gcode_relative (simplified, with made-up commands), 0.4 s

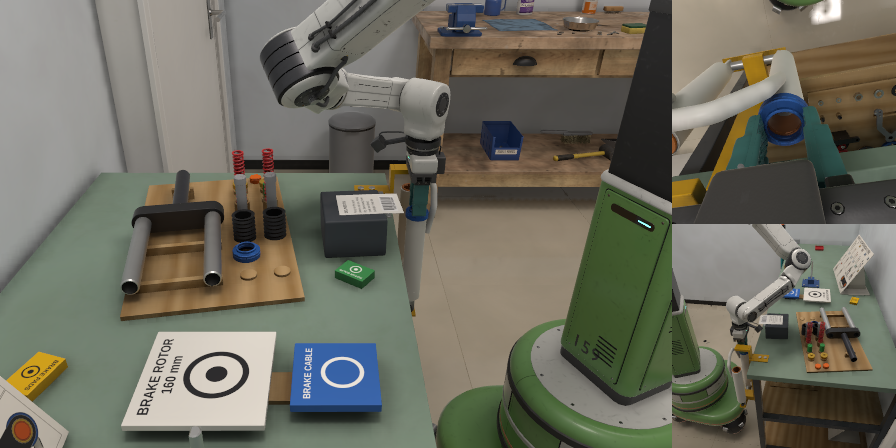R 241 -305 0, 0 0 -100, 41 91 0, 34. Base. Camera 840 590 558, -36 -79 -49, -91 42 0

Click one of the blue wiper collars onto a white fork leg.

G91 G1 X0.0 Y0.0 Z0.0 A0.0 B0.0 C0.0 S48.8
